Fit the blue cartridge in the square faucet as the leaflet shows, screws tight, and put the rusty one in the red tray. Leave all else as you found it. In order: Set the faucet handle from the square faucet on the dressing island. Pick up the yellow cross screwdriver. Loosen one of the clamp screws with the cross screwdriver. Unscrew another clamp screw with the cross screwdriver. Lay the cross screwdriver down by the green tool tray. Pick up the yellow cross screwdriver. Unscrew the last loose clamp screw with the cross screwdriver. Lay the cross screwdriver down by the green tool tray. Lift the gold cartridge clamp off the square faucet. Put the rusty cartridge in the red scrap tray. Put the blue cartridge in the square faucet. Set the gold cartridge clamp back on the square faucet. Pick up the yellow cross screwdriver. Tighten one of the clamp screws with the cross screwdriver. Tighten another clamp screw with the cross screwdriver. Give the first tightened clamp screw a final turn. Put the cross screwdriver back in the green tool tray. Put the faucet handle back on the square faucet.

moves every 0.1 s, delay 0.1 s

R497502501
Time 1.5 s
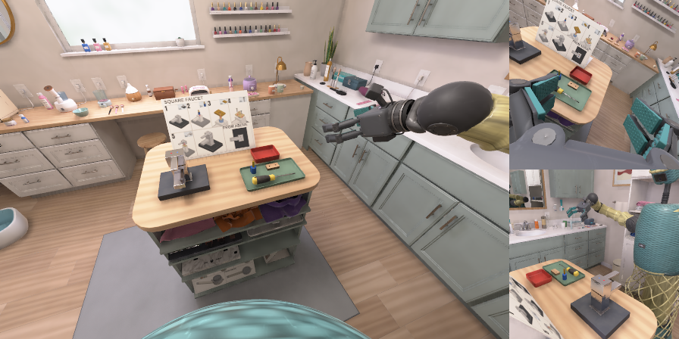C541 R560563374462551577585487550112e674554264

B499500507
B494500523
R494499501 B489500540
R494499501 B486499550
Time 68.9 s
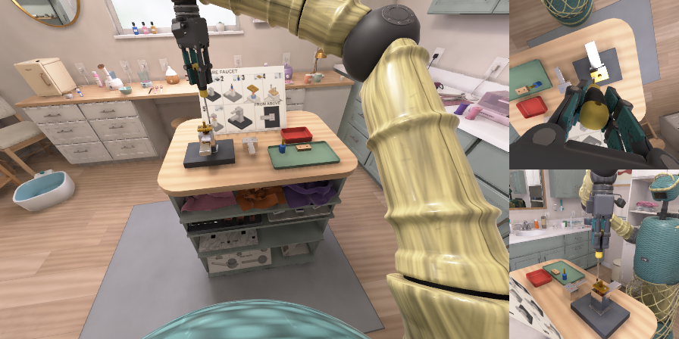C541 R454539412500600500422500562031e546512352

R498501503500553500500
R498500503500553500500
R498501503500553500500
R498501503500554499500
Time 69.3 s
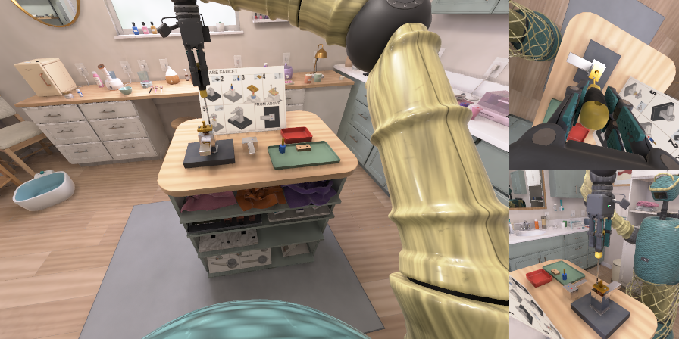C541 R454539412500600500489500599031e545506349

R498501503500555500500
R498501503500555500500
R500502503500555500500
R500501503500555500500
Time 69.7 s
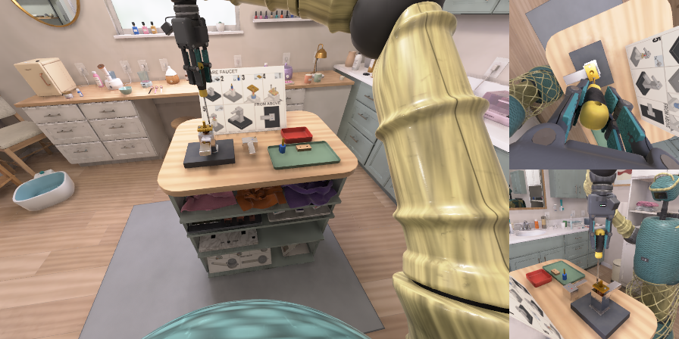C541 R454539413500600500565500576031e543500344

R500501503500556500500
R500500503499555499500
R499501503499556499500e516479482
R499501502500556499500
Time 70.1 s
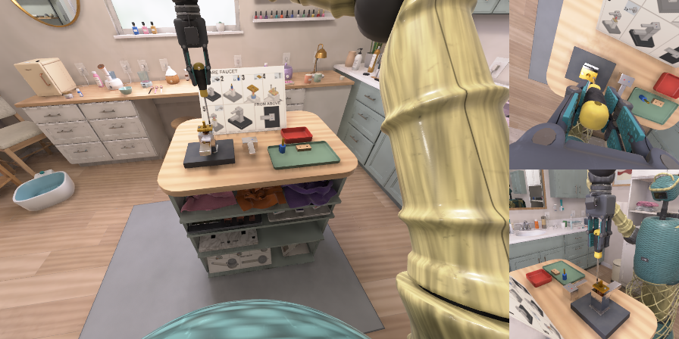C541 R454539413500600500600500503031e539494339

R500501501501556499500
R500501502501555500500
R500501502500556500500
R500501502499556499500
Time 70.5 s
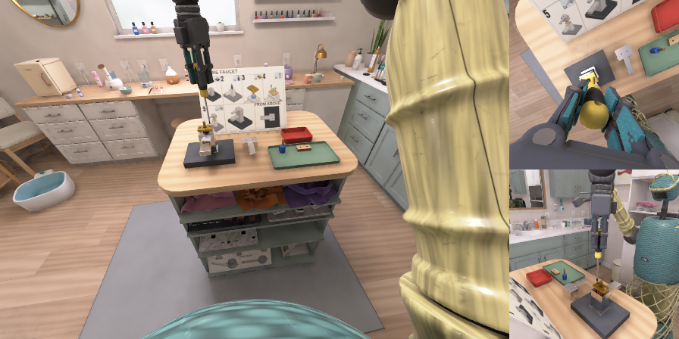C541 R455539413500600500569501427031e535487332

R500501501500555499500
R499500501500548499500e517485486
R499500501500538500500e527494496
R499504502500525500500
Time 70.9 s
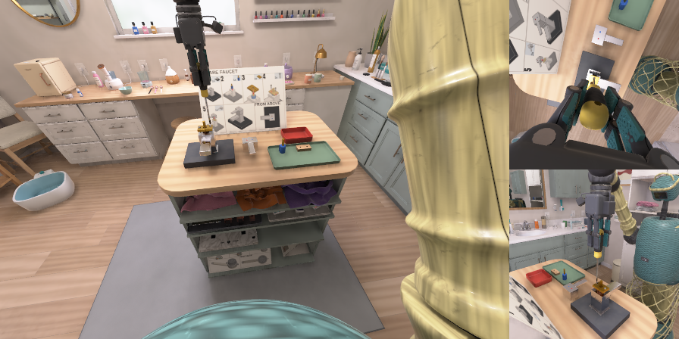C541 R455538413500600500500500400031e532484328

R500510503
R499508502500494500500
R497506502500480500500
R497506503499465499500e532503506
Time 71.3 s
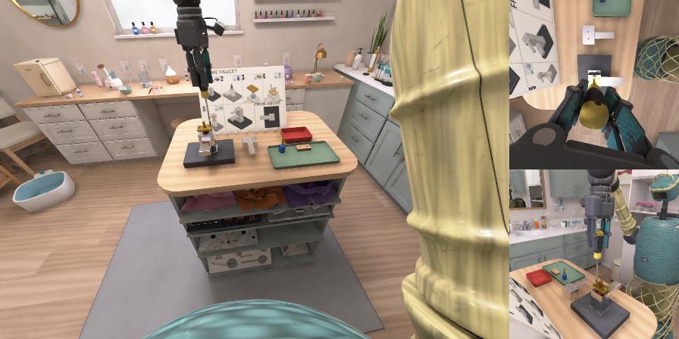C541 R455539413499600501489501401031e533484328

R498506504498452500500e536507511
R498506503499445501500
R498506503499443501500
R498506503498444500500
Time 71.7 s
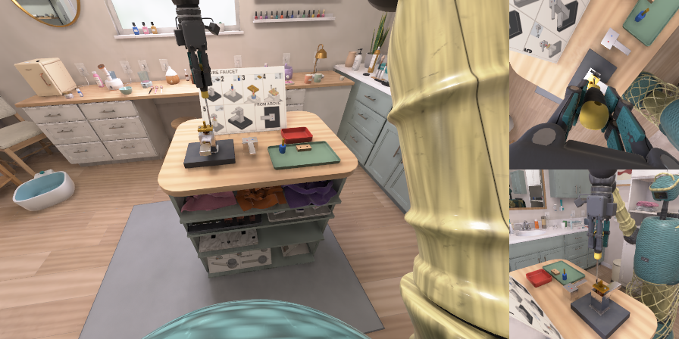C541 R455540413500600501559501419031e538490335

R497506503498443500500
R497506503499443500500
R497503502500443501500
R498503502500443501500
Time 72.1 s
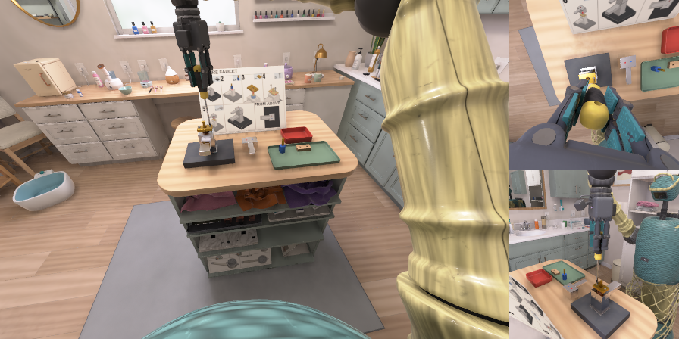C541 R454540413501600500599499490031e541497342

R498503502499445501500
R498503502499444501500
R498503501499443501500
R498503501499445501500
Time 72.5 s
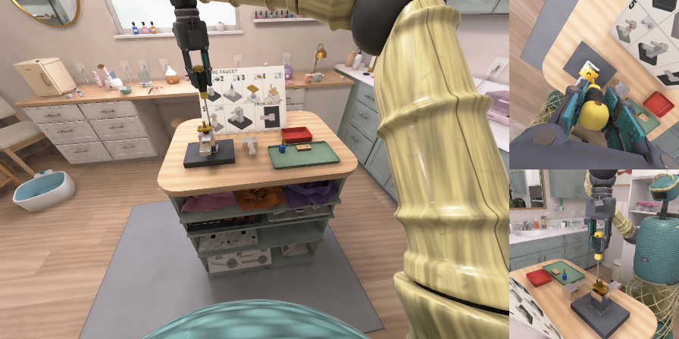C541 R454540413501600501581499559031e544502345

R499504501499446501500
R499504501499446501500
R499504501499446500500
R499504502499447500500
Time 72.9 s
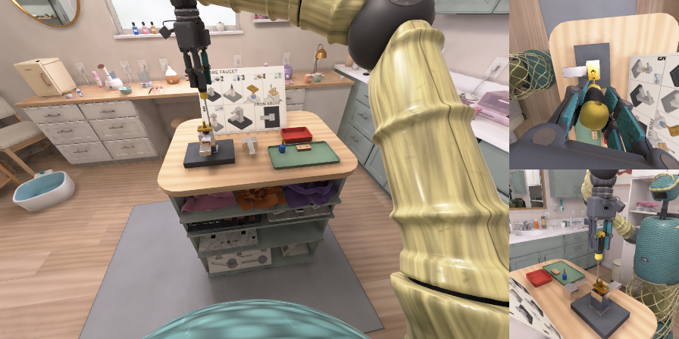C541 R454541412500600501504499600031e546510351

R499504502499446500500
R500504502499447500500
R500504502499447500500
R500504502499447500500
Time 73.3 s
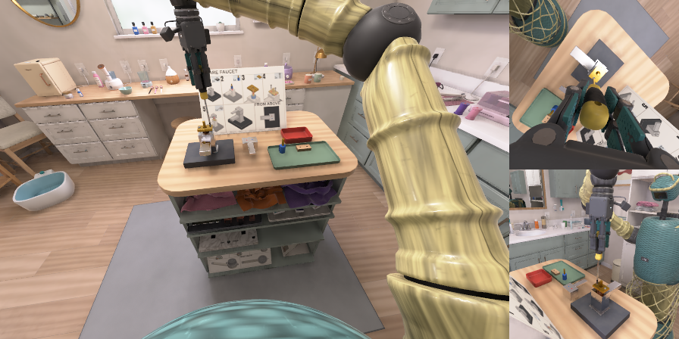C541 R454541412500600501431499572031e547516354

R500504502499447500500
R500504503499451500500
R500504503499470500500
hold
